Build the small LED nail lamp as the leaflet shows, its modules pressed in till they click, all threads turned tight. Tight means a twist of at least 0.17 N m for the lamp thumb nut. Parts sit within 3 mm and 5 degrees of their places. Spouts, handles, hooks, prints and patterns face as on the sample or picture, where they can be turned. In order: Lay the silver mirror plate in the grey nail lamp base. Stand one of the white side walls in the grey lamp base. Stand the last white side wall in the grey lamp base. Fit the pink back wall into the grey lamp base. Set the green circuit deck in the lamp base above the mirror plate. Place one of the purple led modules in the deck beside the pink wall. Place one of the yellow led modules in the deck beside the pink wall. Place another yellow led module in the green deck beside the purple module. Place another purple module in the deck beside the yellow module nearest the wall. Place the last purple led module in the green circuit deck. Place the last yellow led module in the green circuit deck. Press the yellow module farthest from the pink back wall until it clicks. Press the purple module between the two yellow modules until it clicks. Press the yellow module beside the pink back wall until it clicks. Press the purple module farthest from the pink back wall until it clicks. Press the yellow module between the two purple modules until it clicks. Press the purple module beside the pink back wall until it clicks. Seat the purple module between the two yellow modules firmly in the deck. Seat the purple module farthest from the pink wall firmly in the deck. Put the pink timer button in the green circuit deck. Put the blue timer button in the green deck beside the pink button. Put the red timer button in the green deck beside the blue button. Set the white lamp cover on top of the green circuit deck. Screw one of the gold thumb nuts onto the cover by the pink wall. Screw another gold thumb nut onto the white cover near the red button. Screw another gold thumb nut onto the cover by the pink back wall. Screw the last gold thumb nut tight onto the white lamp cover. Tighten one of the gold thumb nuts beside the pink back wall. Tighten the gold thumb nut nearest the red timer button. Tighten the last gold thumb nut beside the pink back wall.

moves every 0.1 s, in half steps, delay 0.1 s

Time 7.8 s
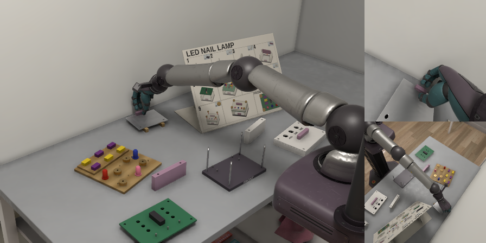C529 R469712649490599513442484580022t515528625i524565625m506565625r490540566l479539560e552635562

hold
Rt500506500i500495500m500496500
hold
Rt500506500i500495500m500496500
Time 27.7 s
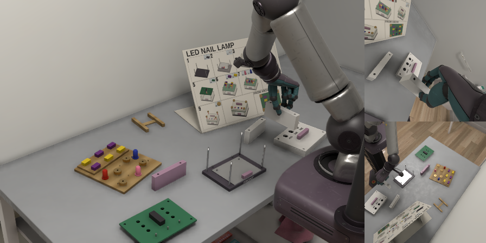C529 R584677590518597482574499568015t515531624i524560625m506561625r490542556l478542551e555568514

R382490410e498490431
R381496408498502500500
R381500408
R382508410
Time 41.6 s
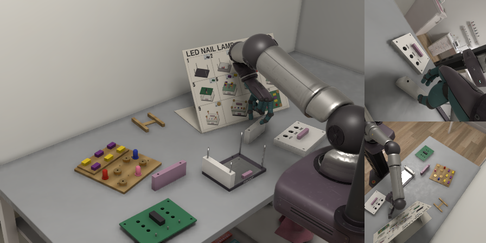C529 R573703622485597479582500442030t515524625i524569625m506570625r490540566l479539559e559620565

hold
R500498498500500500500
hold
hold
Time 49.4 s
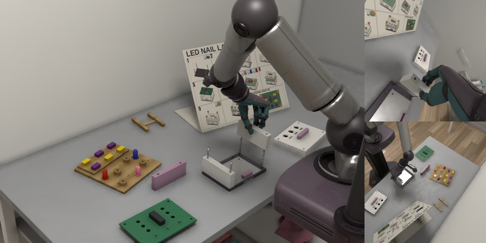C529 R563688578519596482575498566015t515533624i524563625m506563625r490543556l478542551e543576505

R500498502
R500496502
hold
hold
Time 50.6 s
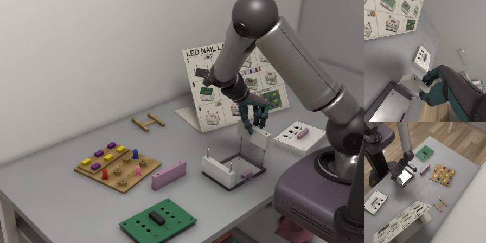C529 R563688578519596482575498566015t515533624i524562625m506563625r490543556l478542551e543576504

R504500499500504500500
hold
hold
R502502500500498500500
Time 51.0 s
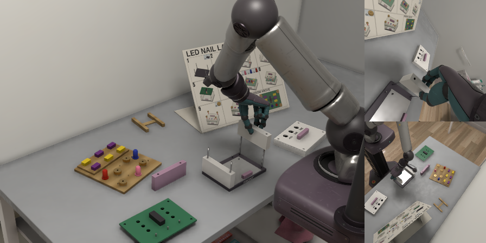C529 R563688578519597482576498565015t515533624i524562625m506563625r490543556l478542551e543576504

hold
R502504500
hold
hold
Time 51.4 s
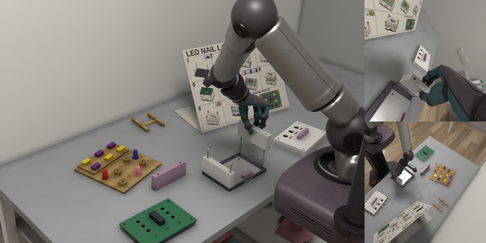C529 R563688578519596482575497566015t515533624i524562625m506563625r490543556l478542551e543576504

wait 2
R502500500498500500500
R500502502496500501500
hold
R500502502496500501500
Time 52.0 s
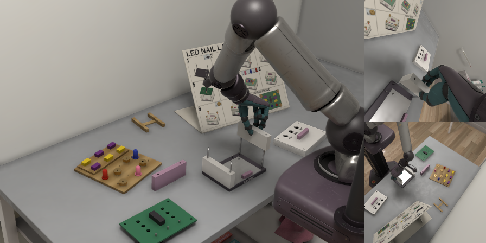C529 R563689578519596481575498566015t515533624i524562625m506563625r490543556l478542551e543577505

hold
hold
hold
R504520499
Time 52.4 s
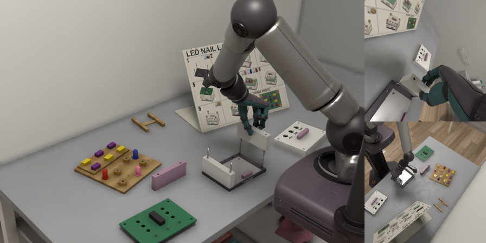C529 R563689578519596480575499566015t515533624i524562625m506562625r490543556l478542551e543577506

R504540499500500502500
R504560499
R502566500501500504500
R502566498
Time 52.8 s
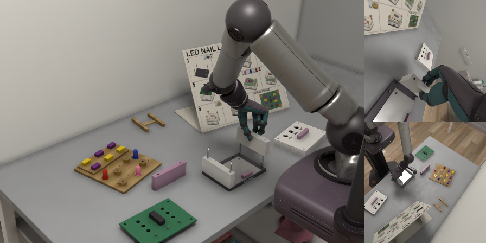C529 R563696578519596480575499566015t515533624i524562625m506562625r490543556l478542551e540580508

R502560498501500504500
R502550498
R502538498
R502524498
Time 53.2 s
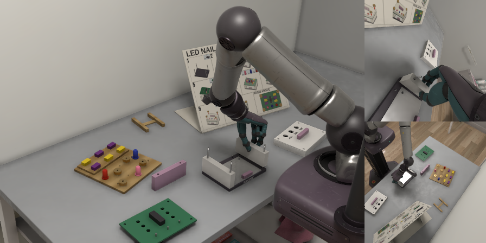C529 R563704578517596480575500566015t515533624i524562625m506563625r490543556l478542551e536586511

hold
hold
R500500500
hold
hold
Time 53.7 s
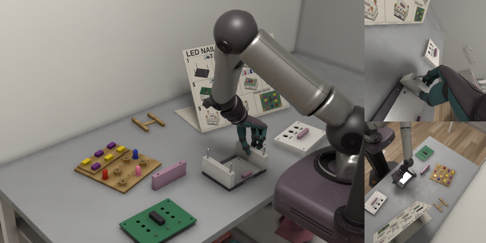C529 R563707578517597480575500566015t515533624i524563625m506563625r490543556l478542551e535588512

Rt501510497i499495498m500495498
Rt501500500i500499500m500499500
Rt500498500i500502500m500502500
Rt500496500i500504500m500503500
Ri500503500
Rt500498500
Ri500499500m500501500
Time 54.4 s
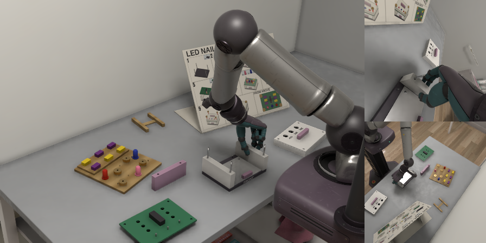C529 R563707578517597480575501566022t515529624i524566625m506566625r490543556l478542551e535588512

Ri500499500
Rt500499500
Rm500499500r500499502l500499501
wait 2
R502476500t500498500i500501500m500501500l500500501
R504452497500498500500m500501500
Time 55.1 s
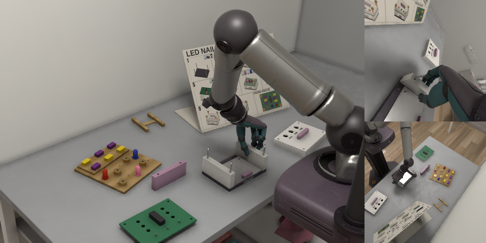C529 R563707578517597480575501566023t514528624i524566625m506566625r490542558l478541552e535588512

R501432484502490502500
R497426464502480502500r500500503l500500501
R483426438505462505500t501500500r500500504l501498503
R471430418506446507500l501499503
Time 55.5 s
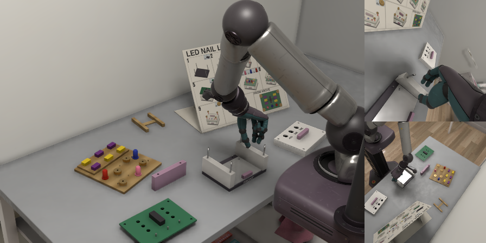C529 R562699576517597482572500569026t514526624i524567625m506567625r490542559l478541553e539581506

R459440410506434509500m501500500r500500503
R447452411506430509500l500500502
R437466419504428509500r500500502
R428478427504428511500r500500502l500500502
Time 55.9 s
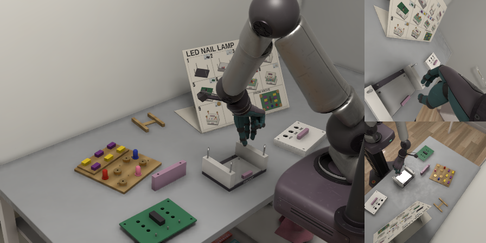C529 R555688562517598492542500591026t515526624i524567625m507567625r490542563l478540556e550569487

R418488437502428512500
R412498446500428512500r500499501l500500502
R401508457500426512500r500499501
R395516464498426513500
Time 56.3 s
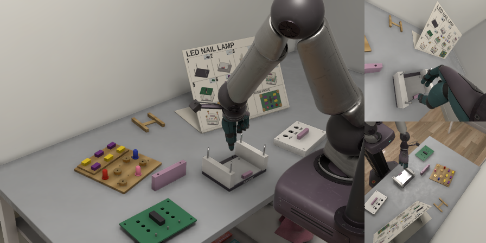C529 R543686553514599499508500600026t515526624i524567625m507567625r490541565l478540558e558565475

R385526474496426513500r500499501l501499501
R376536482496428513500
R373546495496432511500
R372554501496434511500e420558530
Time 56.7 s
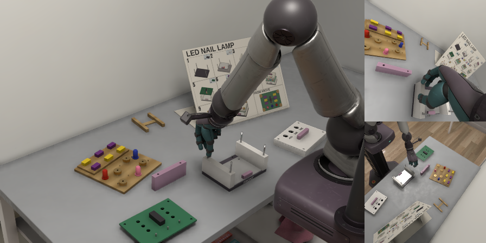C529 R522690548506600503462500593026t515526624i524567625m507567625r490540566l479539560e555568473

R384556509494444509500e420562539
R401556514493454507500e426562539
R427550515495468505500e439556531
R453542511497478505500e453548520
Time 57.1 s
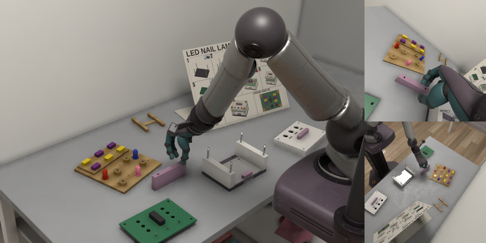C529 R503699550502600501436500577026t515526624i524567625m507567625r490540566l479539560e543577478

R475526507e469532510
hold
hold
hold
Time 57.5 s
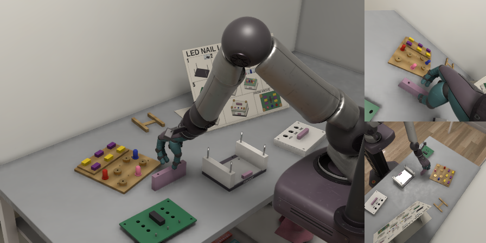C529 R498704551500600500431500572026t515526624i524567625m507567625r490540566l479539560e537583481

hold
R503516504
R505532503
R505540503
R502534502
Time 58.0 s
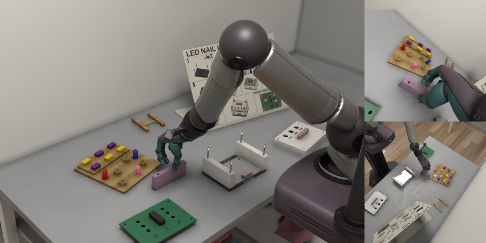C529 R498706551500600500431500572026t515526624i524567625m507567625r490540566l479539560e535585481

R502522502
hold
hold
Rt500505500i500495500m500495500
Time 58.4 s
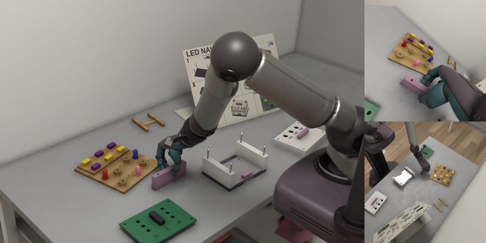C529 R499710551500600500431500572026t515526624i524567625m507567625r490540566l479539560e532590480

hold
Rt500505500i500494500m500495500
Rt500505500i500494500m500495500
Rt500504500i500494500m500495500
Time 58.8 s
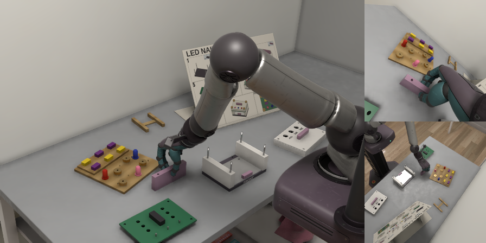C529 R498711551500600500431500572016t515531624i524562626m507562625r490540566l479539560e531590480

Rt499500500i500499500m500495500
Rt500505499i499497499m499498499
Rt501514495i498494497m499496497r500500498l500500498
Rt502521493i498491497m499493496r500500497
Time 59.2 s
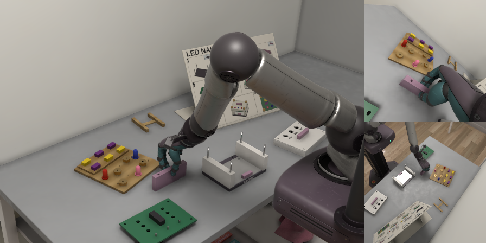C529 R498711551500600500431500572013t515530625i524559626m507559626r490540566l479539560e531590480

Rt502521492i498490496m500492495l501500497
Rm500491496r500500497
Rt502519493i498489496r500500497l501501497
Rr500500497
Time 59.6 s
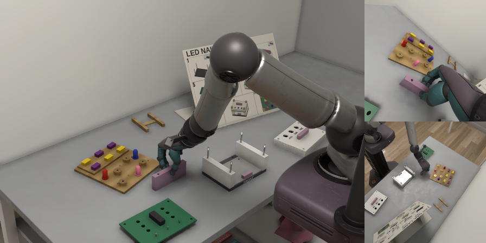C529 R499711551500600500431500572011t515533624i523559625m507559625r490540563l479539557e531590480

Rr500500497l500500498
Rr500500497l500500498
hold
Rr500501498l500501498
R502486500
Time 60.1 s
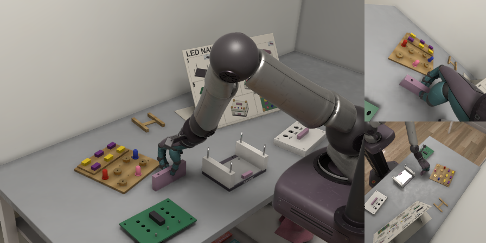C529 R498711551500600500431500572011t515533624i523559625m507559625r491540559l479540553e531590480

R504468499
R511442504r499501499l500501499
R523418512e563416528
R537400521e586398542
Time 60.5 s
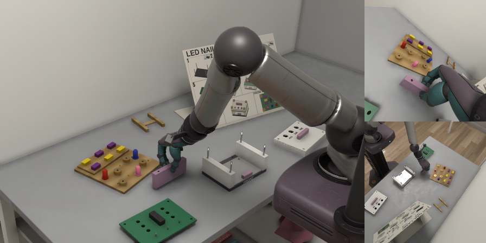C529 R499707551500600500431500572011t515533624i523559625m507559625r490541557l479541552e534586481

R553388528500502500500r500501499e611386557
R562390534e628388570
R566400536e639398580
R566414536e646414589
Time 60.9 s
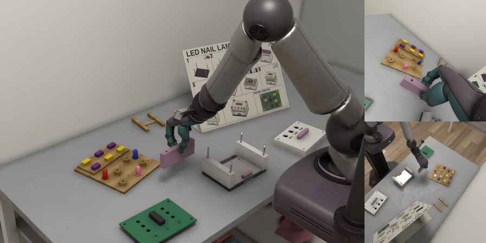C529 R504693554500600500431500573011t515533624i523559625m507559625r490542557l478541551e550569489

R560432533500502500500e641432594
R549446531e630452588
R542456526e611468574
R539462523e595478554
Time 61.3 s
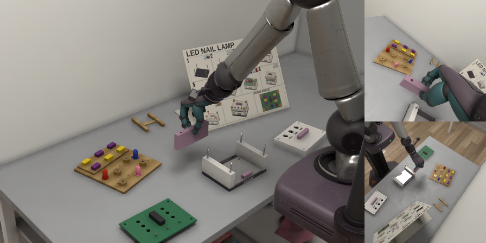C529 R515679560500600500432500573011t515533624i523559625m507559625r490542556l478541551e572557503

R541466520e581484539
R548470523e573488526
R560474533e571490518
R571476541500502500500e571494516
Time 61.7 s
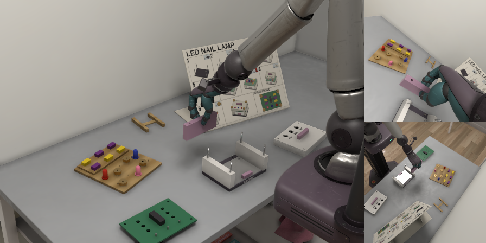C529 R521673564500600500432500573011t515533624i523559625m507559625r490542556l478541551e586554510

R580492545
R585514546
R576540542500502502500
R560560535
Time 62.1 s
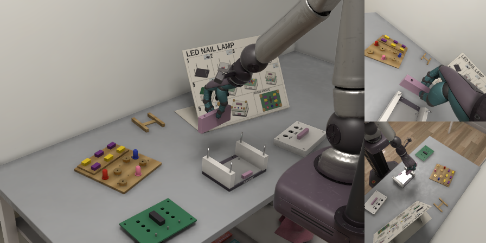C529 R533671571500600500433500574011t515533624i523559625m507559625r490542556l478541551e596553513

R541564522
R525556513
R514538507
hold
